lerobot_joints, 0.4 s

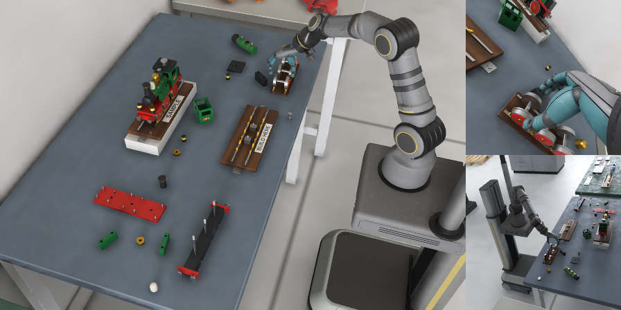R joints 35 27 -7 92 45 40 -71, 495 -273 74, 0 0 -100, 100 -1 0, 60, tips 13 3 105, 20 76 105, 5 76 105. Torso joints 466. Base. Camera 254 996 1061, 21 -64 -74, -95 -30 -1
{"j1.pos": 35.1, "j2.pos": 27.1, "j3.pos": -7.5, "j4.pos": 92.4, "j5.pos": 44.8, "j6.pos": 39.6, "j7.pos": -70.6, "grip.pos": 75, "thumb_x.pos": 12.8, "thumb_y.pos": 2.7, "thumb_z.pos": 104.9, "index_x.pos": 19.8, "index_y.pos": 75.6, "index_z.pos": 105.4, "middle_x.pos": 5.2, "middle_y.pos": 75.9, "middle_z.pos": 105.1, "t1.pos": 465.8, "forward.pos": 0.0, "left.pos": 0.0, "turn_left.pos": 0.0}

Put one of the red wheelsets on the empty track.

{"j1.pos": 36.4, "j2.pos": 29.2, "j3.pos": -6.0, "j4.pos": 94.1, "j5.pos": 47.1, "j6.pos": 36.4, "j7.pos": -74.3, "grip.pos": 75, "thumb_x.pos": 12.9, "thumb_y.pos": 2.5, "thumb_z.pos": 104.9, "index_x.pos": 19.8, "index_y.pos": 75.4, "index_z.pos": 105.3, "middle_x.pos": 5.2, "middle_y.pos": 76.3, "middle_z.pos": 105.2, "t1.pos": 465.8, "forward.pos": 0.1, "left.pos": 0.0, "turn_left.pos": 0.0}
